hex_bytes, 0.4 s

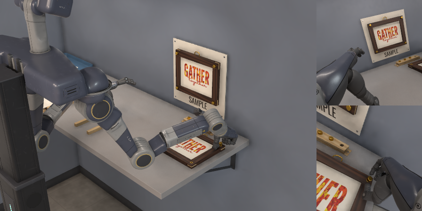R 234 1027 1604, -11 98 18, 73 -4 68, 15, tips 17 26 106, 17 67 108, 6 44 73, -10 41 62, -22 40 57. L -176 931 1869, 71 70 0, -59 59 -54, 96, tips 15 36 106, 21 -129 107, 4 -130 108, -12 -131 104, -31 -125 83. Base. Camera 1964, -1 46 89, 100 3 0

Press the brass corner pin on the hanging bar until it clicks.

8408506FA800800800D9E80080080080080080080080480E80280081F7F880180E800800800800800800000800800800800800800800800800800800800800800800800800800
